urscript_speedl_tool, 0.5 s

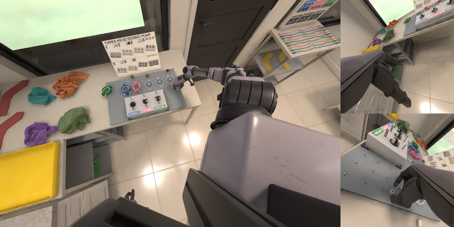R 67 888 530, 0 100 0, -100 0 -9, 13, tips 15 27 124, 22 66 126, 5 43 74, -11 40 66, -27 38 59. L -164 710 -249, 0 100 0, 78 0 -63, 96, tips 15 12 123, 26 -105 124, 5 -106 125, -16 -106 122, -40 -102 103. Base. Camera 1732, 0 95 31, 100 0 0

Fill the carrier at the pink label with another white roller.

speedl(in_tool([0.001, 0.001, 0.027, 0.00, 0.00, 0.00]), a=5) # right
rq_move(240) # right
set_thumb([0.000, 0.010, 0.000]) # right
set_index([-0.002, -0.010, 0.001]) # right
set_middle([0.000, 0.000, 0.000]) # right
set_ring([0.000, 0.000, 0.000]) # right
set_little([0.000, 0.000, 0.000]) # right
speedl(in_tool([0.000, 0.000, 0.000, 0.00, 0.00, 0.00]), a=5) # left
rq_move(0) # left
set_thumb([0.000, 0.000, 0.000]) # left
set_index([0.000, 0.000, 0.000]) # left
set_middle([0.000, 0.000, 0.000]) # left
set_ring([0.000, 0.000, 0.000]) # left
set_little([0.000, 0.000, 0.000]) # left
set_base([0.000, 0.000, 0.000])
